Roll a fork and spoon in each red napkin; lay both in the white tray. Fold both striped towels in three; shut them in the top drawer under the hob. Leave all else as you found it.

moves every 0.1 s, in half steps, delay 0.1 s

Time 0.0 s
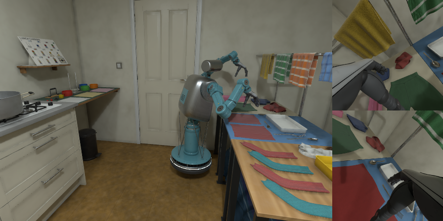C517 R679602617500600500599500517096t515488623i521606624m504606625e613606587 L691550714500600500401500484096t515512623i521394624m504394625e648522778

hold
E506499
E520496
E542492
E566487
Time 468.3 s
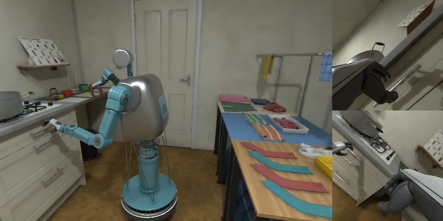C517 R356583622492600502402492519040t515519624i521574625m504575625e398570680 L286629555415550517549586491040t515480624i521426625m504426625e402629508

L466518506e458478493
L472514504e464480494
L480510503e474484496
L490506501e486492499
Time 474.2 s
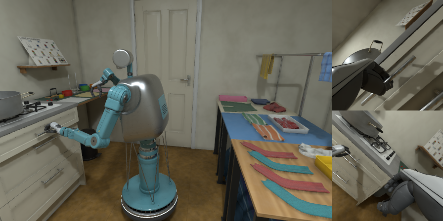C517 R356583622492600502402492519040t515519624i521574625m504575625e398570680 L288634555415551517550586491000t515454622i520446625m504450624e401628503

L518498495
L510498497
R500500500
hold
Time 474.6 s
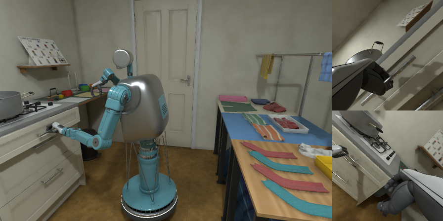C517 R356583622492600502402492519040t515519624i521574625m504575625e398570680 L291634554415550517550586491000t515454622i520446625m504450624e403629502

hold
L512498495
L523498494
L537498493
L545498489
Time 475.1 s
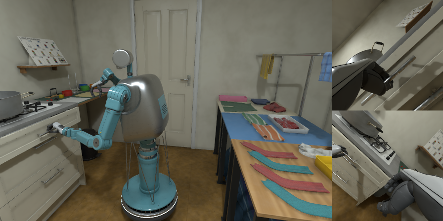C517 R356583622492600502402492519040t515519624i521574625m504575625e398570680 L293634554415551517550586491000t515454622i520446625m504450624e405630501

L553498488
L559498486
L561498486
L559498486
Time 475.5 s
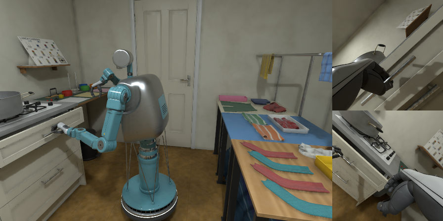C517 R356583622492600502402492519040t515519624i521574625m504575625e398570680 L302634552415551517550586491000t515454622i520446625m504450624e413632497

L559498486e546500471
L559498486
L559498486
L559498486
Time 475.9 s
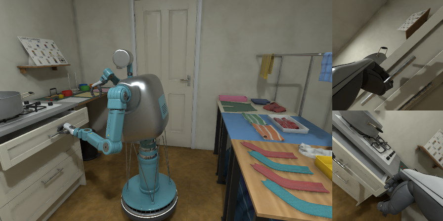C517 R356583622492600502402492519040t515519624i521574625m504575625e398570680 L314634550415551517550586491000t515454622i520446625m504450624e423632492

L559498486
L559498486
L559498484
L559498484
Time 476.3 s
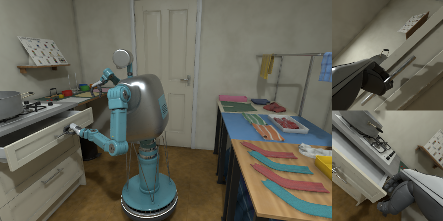C517 R356583622492600502402492519040t515519624i521574625m504575625e398570680 L326634547415551517550586491000t515454622i520446625m504450624e433631488

L559498484
L559498486
L555498486
L549498487
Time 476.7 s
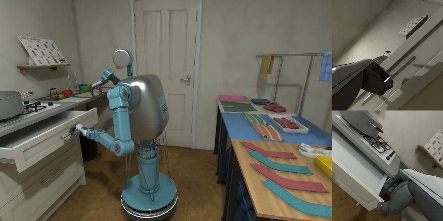C517 R356583622492600502402492519040t515519624i521574625m504575625e398570680 L338634545415551517550586491000t515454622i521446625m504450624e443628484

L539498489
L529498490
hold
L506498494
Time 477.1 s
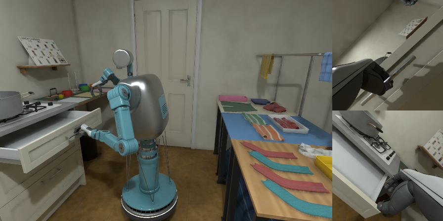C517 R356583622492600502402492519040t515519624i521574625m504575625e398570680 L346634544415551517550586491000t515454622i521446625m504450623e449626480

hold
hold
L506498494
L514498495
L523498494
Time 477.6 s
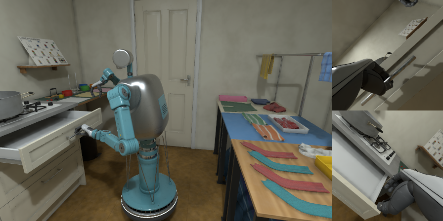C517 R356583622492600502402492519040t515519624i521574625m504575625e398570680 L347634544415550517550586491000t515454622i521446625m504450623e449625480

L528498494
L530498494
L530498494
L530498494
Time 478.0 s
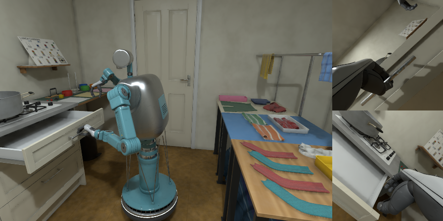C517 R356583622492600502402492519040t515519624i521574625m504575625e398570680 L352634543415550517550586491000t515454622i521446625m504450623e452624478

L528498496
L524498498
L520498499
hold
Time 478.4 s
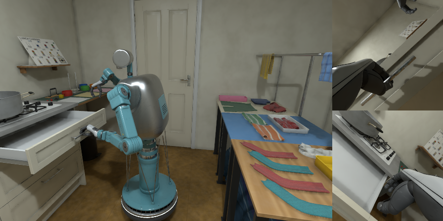C517 R356583622492600502402492519040t515519624i521574625m504575625e398570680 L357634542415550516550586491000t515454622i520446625m504450623e455621476

L508498501
hold
hold
L510498501
L514498499
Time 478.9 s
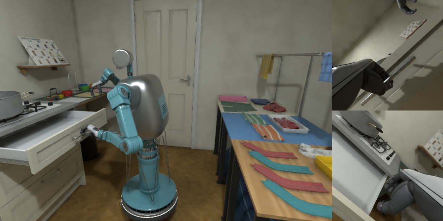C517 R356583622492600502402492519040t515519624i521574625m504575625e398570680 L357634542415550516550586491000t515454622i520446625m504450623e456621475

L522498498
L526498498
L528496498
L528496498
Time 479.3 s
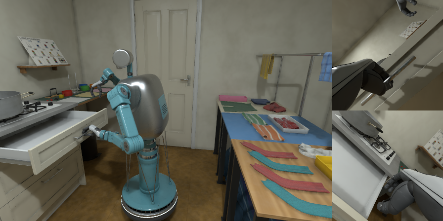C517 R356583622492600502402492519040t515519624i521574625m504575625e398570680 L361634541415550516550586491000t515454622i520446625m504450623e458619474

L528498496t505473485m501506497
L528498496
L524496498
L518496499
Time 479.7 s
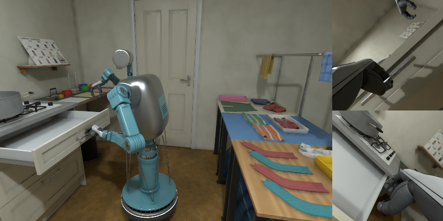C517 R356583622492600502402492519040t515519624i521574625m504575625e398570680 L366634540415551517550586491000t515454622i520446625m504450624e460617472

Lm500508495
hold
hold
L508494501t502486494i500512495m501504498
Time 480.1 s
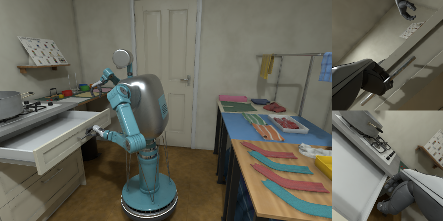C517 R356583622492600502402492519040t515519624i521574625m504575625e398570680 L367634540415551517550586491000t515454622i520446625m503451623e461616471

L512488499t501500500i500501500m501500500
L520482497t500501500i500499500m501499500
L524478498t500501499i499498500m500498500
L526476498t500499499i499498500m500498500
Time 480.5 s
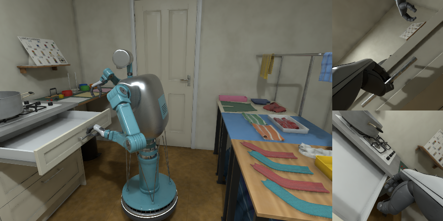C517 R356583622492600502402492519040t515519624i521574625m504575625e398570680 L369633540416551517550586491000t515460624i521445625m504448624e462614470

L524476496t501497498i500497500m500498499
L524478496t501502498i500491500m500490499
L526478496t501508498i501486500m501487499
L526482496t501510498m501483500
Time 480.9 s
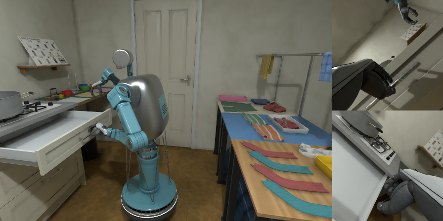C517 R356583622492600502402491519040t515519624i521574625m504575625e398570680 L374629539415550517550586491012t515468624i520439625m504441624e464611468

L522488496t500511500m500490501
L518492495t500505501
L514496497
Lt500500501
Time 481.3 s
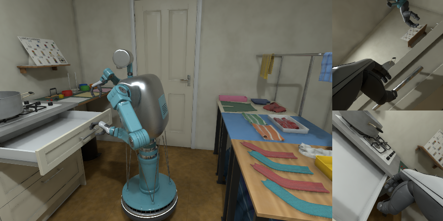C517 R356583622492600502402492519040t515519624i521574625m504575625e398570680 L379627538415550516550586491034t515478624i521429625m504428625e467608466

hold
hold
B496500500
B486500500
L502498500 B471500500
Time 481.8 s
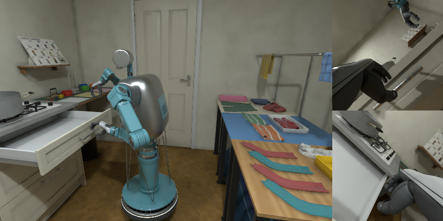C517 R356583622492600502402492519040t515519624i521574625m504575625e399570680 L379627538415550516550586491034t515478624i521429625m504428625e467607465

B458500500
B449500500
B444500500
B444500501
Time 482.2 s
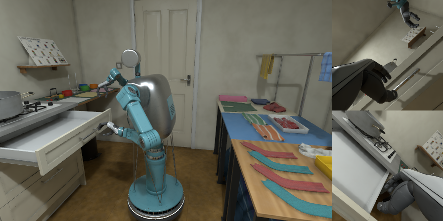C517 R373583619492600502402492519040t515519624i521574625m504575625e415570677 L396626535415550517549586491034t515478624i521429625m504428625e484607462

B449500501
B457500500
B469500500
B484500500
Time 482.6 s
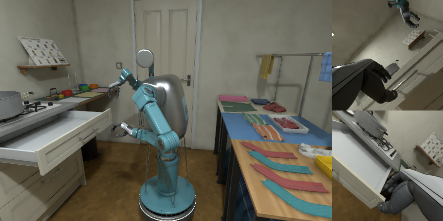C517 R396583614491600502402491519040t515519624i521574625m504575625e438570672 L419626530415550516549586491034t515478624i521429625m504428625e507607458

hold
hold
hold
hold
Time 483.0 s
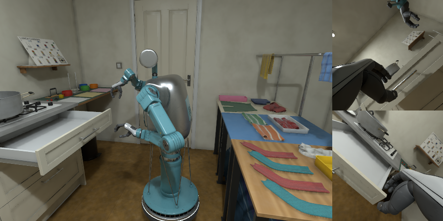C517 R399583613492600502402492519040t515519624i521574625m504575625e442570671 L423627530415550516550586491034t515478624i521429625m504428625e511607457

hold
hold
R500498500 L500498500
R502488500e502496496 L500490500e490494493
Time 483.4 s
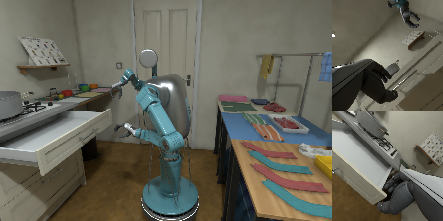C517 R399583613492600502402492519040t515519624i521574625m504575625e441570671 L423626530415550516549586491034t515478624i521429625m504428625e511607457

R502472500e507484492 L500474500e485484489
R502456498500500502500e509472491 L502458500500500502500e487472489
R502448498e509466487 L502448500e493466491
R500448500e509466487 L500448500e496464494
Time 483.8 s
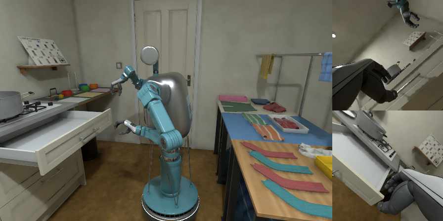C517 R400576613491600502402491519040t515519624i521574625m504575625e442567670 L423620530415550516549587491034t515478624i521429625m504428625e509604455

R500456500e511468489 L500454500e498466496
R500460500e511470491 L500460500e500466498
R498462500e511470491 L500460500e500466498
R498468502e513472493 L500468500500500498500e500466500
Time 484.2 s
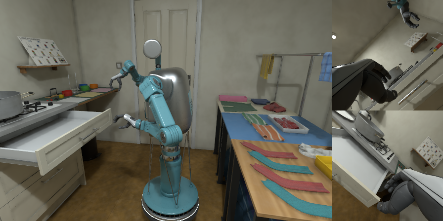C517 R400566613491600501402491519040t515519624i521574625m504575625e445560668 L423610530415550516549587491034t515478624i521429625m504428625e508596454

R498484502500500498500e514482495 L498482500e500474502
L498496500
R498502500
hold
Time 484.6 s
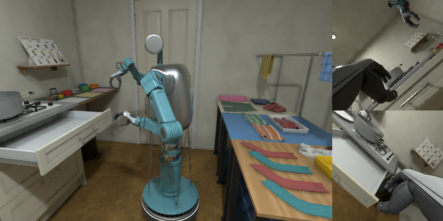C517 R400563613492600501402492519040t515519624i521574625m504575625e447556666 L423607530415550516549586491034t515478624i521429625m504428625e508591455

hold
hold
R498504498t500497500i500503500m500503500 L486498505500500498500t500504500i500496500m500496500
R496512498e504496506 L467500510498500496500t500506500i500493500m500494500
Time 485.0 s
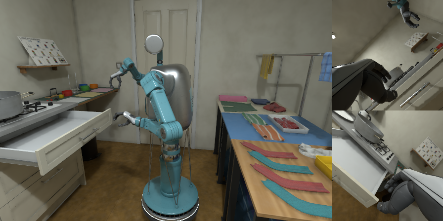C517 R400563613492600502402492519040t515519624i521574625m504575625e447556666 L423607530415551516550586491034t515478624i521429625m504428625e508591454

R492522497e507490513 L445500516498500494500i500494500
R490526497e509486515 L430500521499500492500
R488532495e507488513 L418498526497500490500
R486536495e507490511 L412498532497500488500
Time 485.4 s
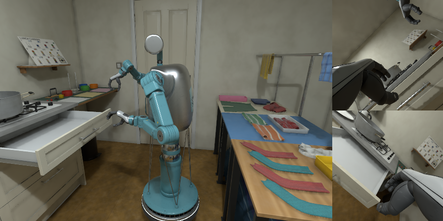C517 R398568612492600502402492519046t515517624i521577625m504577625e448554668 L410607533418555516554584490045t515483624i521423625m504423625e504598460

R486536493e505492508 L411496536497500484500e419546546
R486536495498500498500e504500504 L415494538497500480500e403536541
R486538495 L425492539496500474500e395526541
R486538495 L433488539494500468500
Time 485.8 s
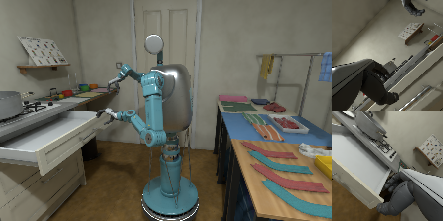C517 R395575611493600502402492519046t515517624i521577625m504577625e449553670 L394607540424563514562577489046t515483624i521423625m504422625e488608471

R486536493 L443486540492502465500
R488536493 L449484539493502463500
R488536493 L459484535493500463500
R486536495500500500500 L470484532495500464500
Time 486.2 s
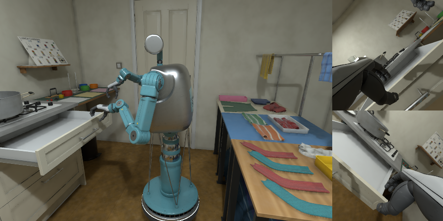C517 R392584610493600501402493519046t515517624i521577625m504577625e449557669 L380604549444582510581557485046t515484624i521423625m504422625e465610482

R486538495500500498500 L480486527494500466500
R486536493 L486488523494502466500e430480551
R486536493 L490490523493502463500e427470541
R486536495 L490490521492500465500e425462533
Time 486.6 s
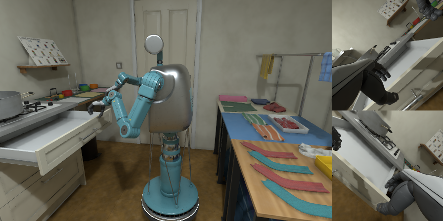C517 R389592609494600501402494519046t515517624i521577625m504577625e449561667 L377602554467594506593533482046t515484624i521423625m504422625e449607495

R488532495 L493490518494500468500e434460523
R490530495 L495494514496500472500e445462516
R490522495500500500500 L497494510496500478500e457468511
R494516498 L498496506497500484500e471476508
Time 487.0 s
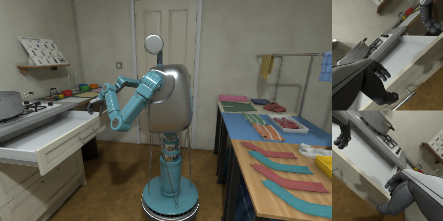C517 R387598608494600501402494519046t515517624i521577625m504577625e449564666 L377600558489599502598511481046t515484624i521423625m504422625e435599500

R498510500 L500498504
R500504500 L500500502
L500500500500498500500
hold
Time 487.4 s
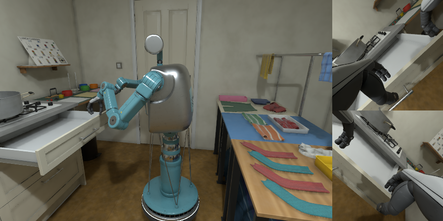C517 R386600607494600501402494519046t515517624i521577625m504577625e450565665 L377600558495600501598506481046t515484624i521423625m504422625e432596501

L500500500500500500500
L500500500
hold
B500500503
B499501509
B498502516
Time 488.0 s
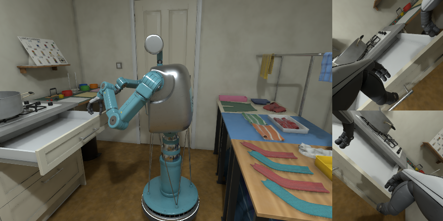C517 R386600607494600501402494519046t515517624i521577625m504577625e449565665 L377600558495600501598505481046t515484624i521423625m504422625e432596501

B498503523
B497503529
B496503535
B495504540
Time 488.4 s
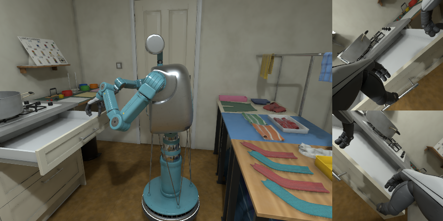C517 R384600597494600501401494512046t515517624i521577625m504577625e443565659 L378600548495600501599505488046t515484624i521423625m504422625e437596495

B494505546
B493505552
B493505557
B493506561
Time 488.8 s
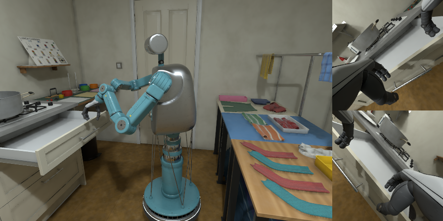C517 R382600577494600500400494498046t515517624i521577625m504577625e431565647 L383600527495600500600505502046t515484624i521423625m504422625e449596483

B492507565
B491507569
B491507572
B491507575
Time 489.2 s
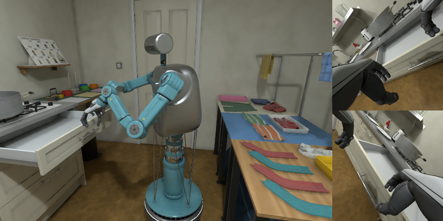C517 R384600547494600499403494478046t515517624i521577625m504577625e418565625 L395600498495600499597505522046t515484624i521423625m504422625e468596468

B490507578
B490508580
B490508581
B489508582
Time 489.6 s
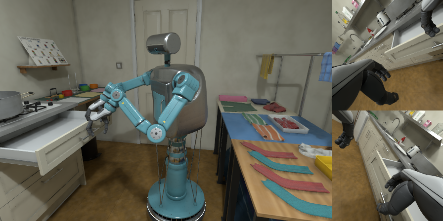C517 R394600513495600498411494455046t515517624i521577625m504577625e408565597 L416600469495600498589505545046t515484624i521423625m504422625e494596457

B489508582
B490508582
B490508582
B490508581
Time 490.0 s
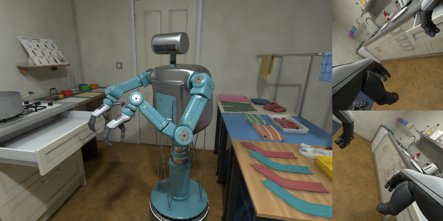C517 R413600481495600496425494434046t515517624i521577625m504577625e406565566 L446600443496600497575505566046t515484624i521423625m504422625e525596452

B490507579
B490507577
B491507574
B491507571
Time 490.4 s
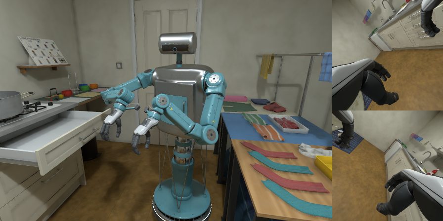C517 R439600455497600495443494418046t515517624i521577625m504577625e411565536 L480600427497600496556505582046t515484624i521423625m504422625e554596455

B491507567
B492506563
B493506559
B494505554
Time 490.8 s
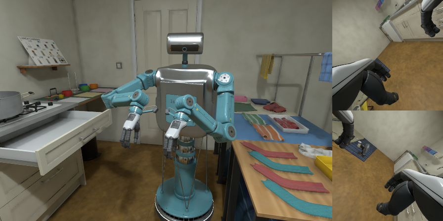C517 R465600439498600495462494408046t515517624i521577625m504577625e421565512 L512600420498600495538505592046t515484624i521423625m504422625e578596463

B494505549
B495505543
B495504538
B496503532
